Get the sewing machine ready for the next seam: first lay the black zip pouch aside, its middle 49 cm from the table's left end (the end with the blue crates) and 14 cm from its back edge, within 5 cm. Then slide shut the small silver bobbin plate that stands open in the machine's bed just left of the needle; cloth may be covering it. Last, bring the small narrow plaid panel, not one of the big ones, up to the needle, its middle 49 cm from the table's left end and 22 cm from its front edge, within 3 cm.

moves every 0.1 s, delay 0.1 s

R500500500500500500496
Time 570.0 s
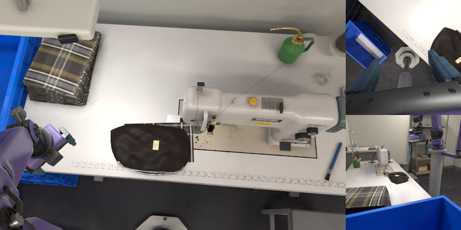C571 R421687286489599501567507574094e447582243

R505504501499497498500
R512510503498491496488
R519516505496480492500
R525522506495469488494
R528524505493462487500
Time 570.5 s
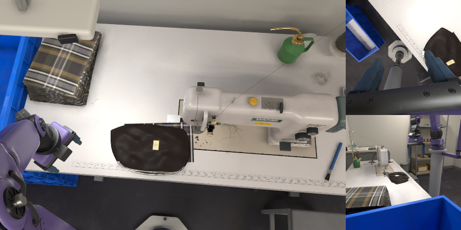C571 R427693287499600495550505587076e446584249

R527522504492458487495
R525520503491457488500
R524519503490457489495
R524517502488458489500
R523516502487459488495
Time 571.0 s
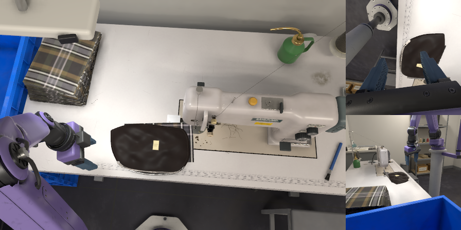C571 R441704289529595489475519595066e441591264

R523515502485459488500
R523514502484460489496
R523513503483460489500
R523512504481461488496
R522511504480462488500
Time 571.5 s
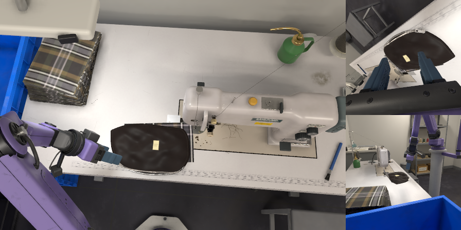C571 R454712290556583494426553541053e435600273

R522510505479462488495
R522510506478463488500
R521510506477463488496
R521509507476464487500
R520509508476465487496
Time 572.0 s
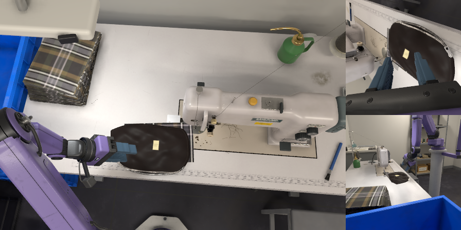C571 R466718293572568509439569461044e430611281

R519510509475465487500
R519510509474466486496
R518510510474466486500
R517510510473466487496
R517510510473467487500
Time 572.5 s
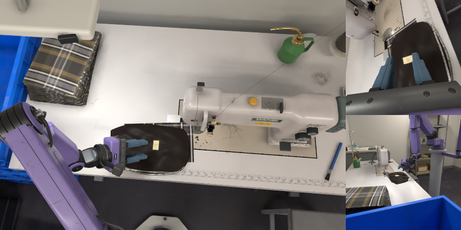C571 R477724299576558528500543410032e429622288

R516511510474468487500
R513510509479473489500
R509508506485481492500
R505504503491489495500
R502501502496495498497
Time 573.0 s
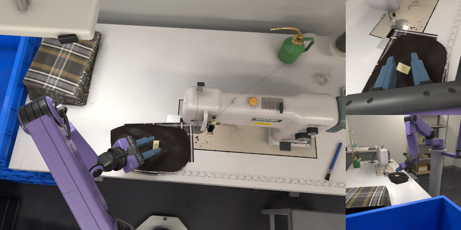C571 R484729303571557541549502413032e435630294

R500500501499499500497
R500500500500501500497
R500500500501501500497
hold
hold
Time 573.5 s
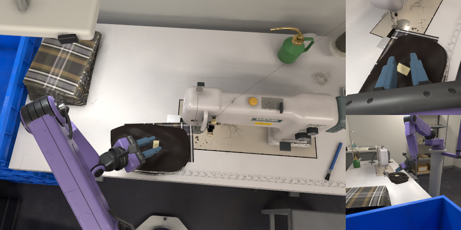C571 R484729303571557541551500414029e436631294

R495507499500500499500
R491514498501500498500
R489518498501500498500
R489520498501500498500
R492518499501500498500
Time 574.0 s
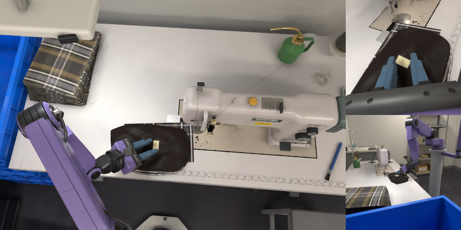C571 R480735303572555542550500414029e431637294

R497513499501500499491
R500507500
R500503500499500502490
R500503500498500503500
R500504500498500503490
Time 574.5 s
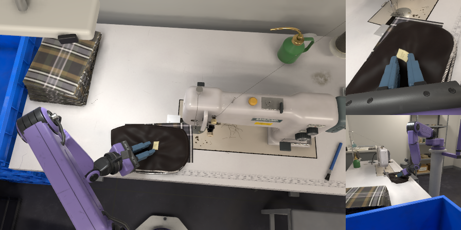C571 R479739302573554543550500414020e427644293

R500504500498500503490
R501503500498500503495
R501503500498500503495
R501504500498500503495
R501503500498500503500
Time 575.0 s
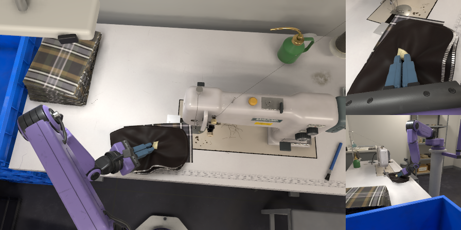C571 R479739303571557542551500414002e429642294

R501503500498500503500
R501504500498500503500
R500502500498500503500
R500495500
R501485500
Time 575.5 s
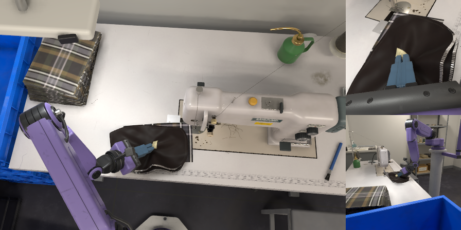C571 R479739303568561540551500414002e431639294

R500475500500500500500
R498468501500500499495
R493462503501500498500
R488459506
R483459508501500498500
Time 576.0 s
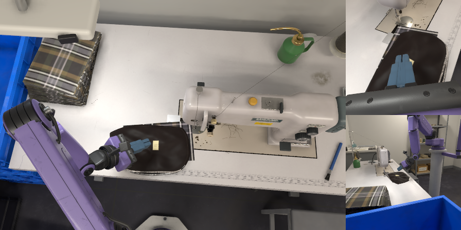C571 R477723304569560541551500414001e432624290

R482461508501500498500
R486470506501500498500
R494486503
hold
hold
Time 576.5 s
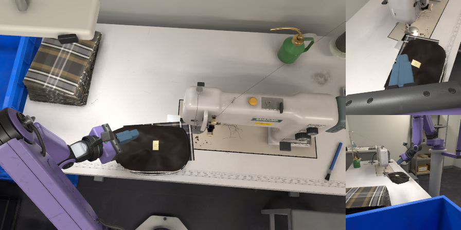C571 R470708306570558541551500414000e433608279

R503508498500500500510
R508517496500500500527
R513529493
R516538491500500500521
R515543492501500499500
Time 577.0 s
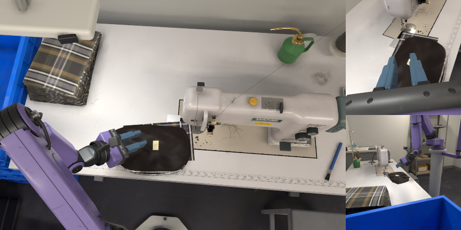C571 R475718304571558541551500414030e431615284

R512543493
R507536495501500498500
R502528498501500498500
R500520500501500498500
R499513500501500499492
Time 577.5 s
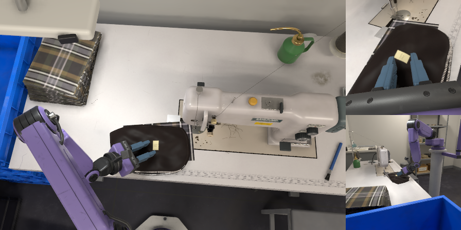C571 R479737302573554542551500414030e428640293

R499506500500500500500
R499503500499500502490
R500503500498500503500
R500503500498500503500
R500503500498500503490
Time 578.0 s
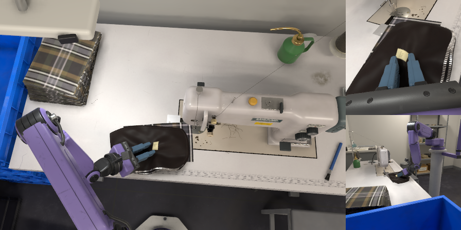C571 R479739302573554543550500414021e427643293

R500503500498500503490
R500504500498500502494
R500504500498500502494
R500504500498500503494
R501504500498500503500
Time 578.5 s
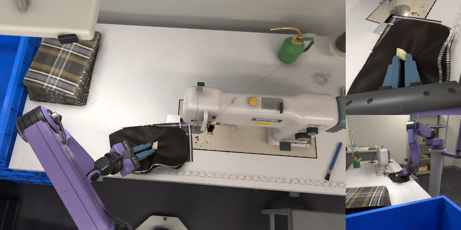C571 R479739302571557542550500414012e428642293

R500504500498500503500
R501504499498500503500
R501504500498500503500
R500502500
R500496499
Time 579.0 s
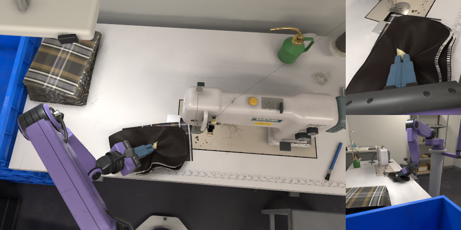C571 R479739302569560541550501414003e430640294

R501488499
R501481500499500500495
R500477500
R498474501501500499500
R495472502
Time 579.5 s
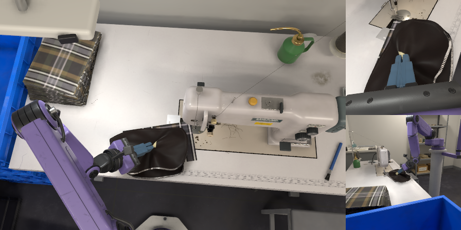C571 R479730302569561540550500414002e432631292

R491469504501500499500
R487467506501500498500
R485466507
R484467507501500498500
R487474506
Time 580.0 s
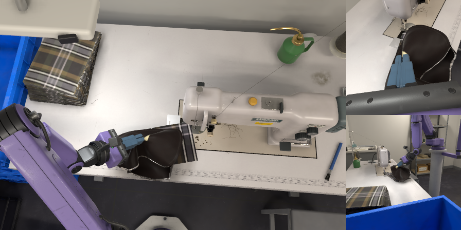C571 R473713305570559541551500414002e432613283

R491482505
R496490503500500499500
hold
R500500500
hold
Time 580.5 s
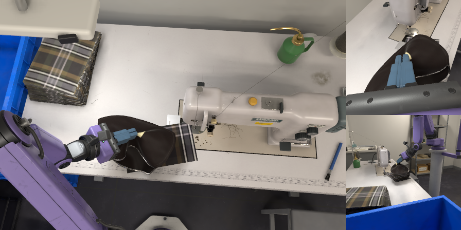C571 R469706306571557541551500414002e433606278

hold
hold
hold
hold
hold
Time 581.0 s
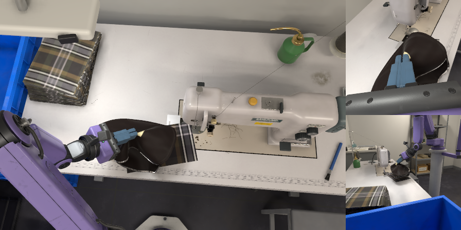C571 R469706306571557541551500414002e433606278

hold
hold
hold
hold
hold
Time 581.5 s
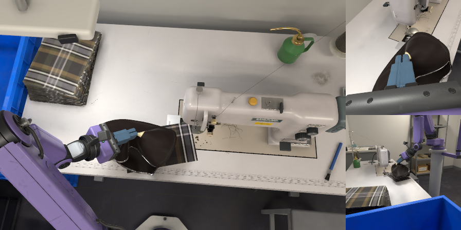C571 R469706306571557541551500414002e433606278

hold
hold
hold
hold
hold
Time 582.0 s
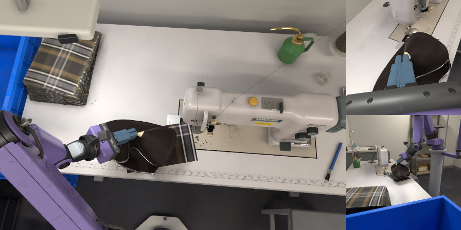C571 R469706306571557541551500414002e433606278

hold
hold
hold
hold
hold
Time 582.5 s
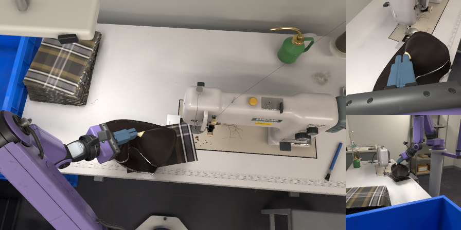C571 R469706306571557541551500414002e433606278

hold
hold
R499500509
R499500520501499500500
R498501532
R497502542500498500500
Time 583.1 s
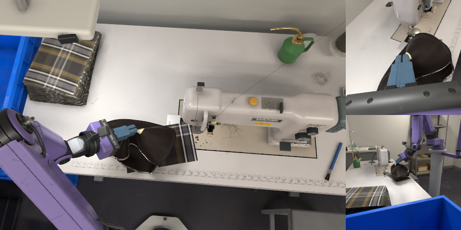C571 R469706310571557542551500414002e434606279

R498502548500497500500
R500504550501497500500
R502505550501497500500
R504507550501496500500
R506509550501495499500
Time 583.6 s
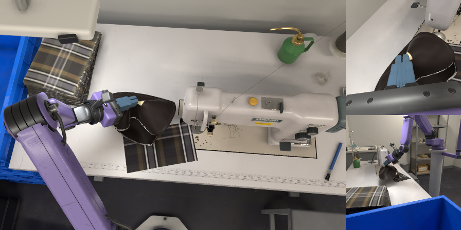C571 R469708336569557544554500416002e441613288

R507510550501495499500
R507510549501495500500
R510511548501496500500
R512513547501496499500
R515514546501495499500
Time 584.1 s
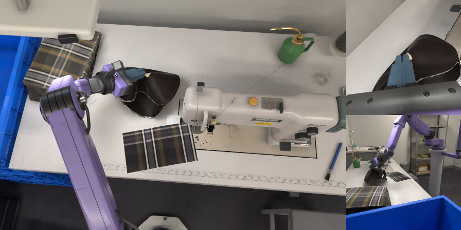C571 R473713363567555550560500420002e448626298

R520516543501495499500
R524519541501495499500
R526521537502495500500
R526522533502495500500
R519526523501496500500
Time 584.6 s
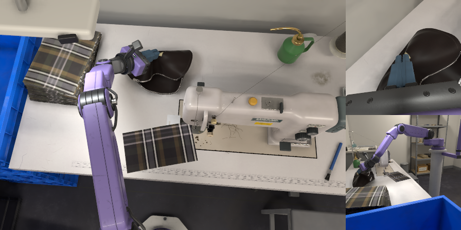C571 R485723385564553556566500425002e459646306

R510529513500497500500
R503527506
R501521502500499500540
R500512500500500500540
R499504500500500500540
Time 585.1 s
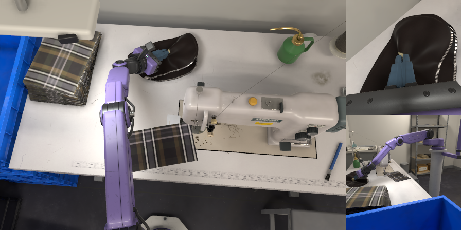C571 R491736392562553558569500427002e464665306

R499501500500500500540
R499500500500500500540
R500500500500500500540
R500500500500500500511
hold
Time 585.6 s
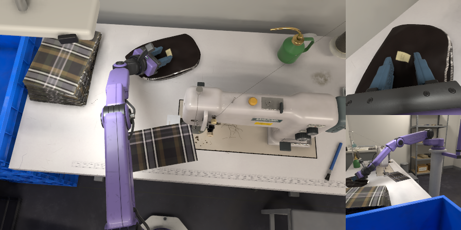C571 R491737392562553558568500427042e464667305

hold
hold
hold
hold
hold
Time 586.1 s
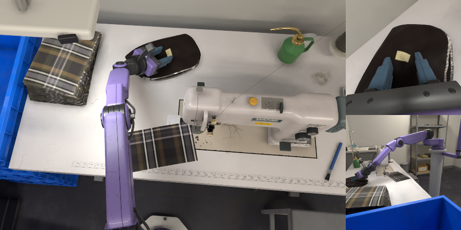C571 R491737392562553558568500427045e464667305

hold
R499491498
R498482493
R497477484500501500500
R496476475500502500500
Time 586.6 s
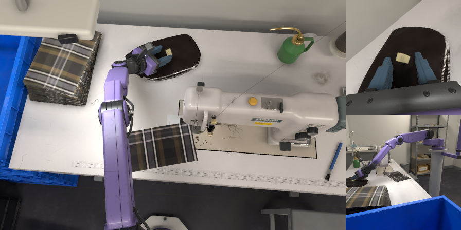C571 R490733391562553558569500427045e463660306

R497482465499503501500
R498493455499504501500
R500499449499505501500
R499501448499505501500
R500502448499505501500
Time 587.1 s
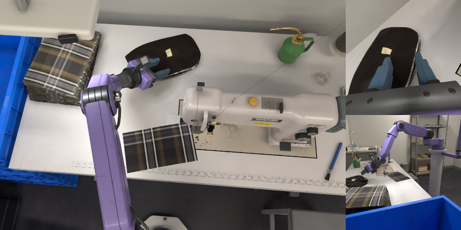C571 R489726370564554555565501424045e460638305

R500502447499505501500
R500502447499505501500
R499502448499505500500
R499503448499505500500
R499505448499505501503
